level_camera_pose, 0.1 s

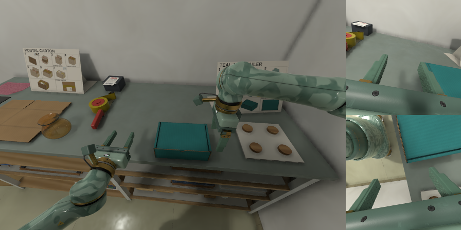R 154 368 281, -2 100 -9, 8 9 99, 96. L -191 398 308, 11 9 99, 99 0 -11, 60. Base. Head 5 43. Camera 1389, 0 69 73, 100 0 0
R539592320498600491508509599096 L452599327511509599599500489060 B500500500 E500500

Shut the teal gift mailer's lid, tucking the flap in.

done
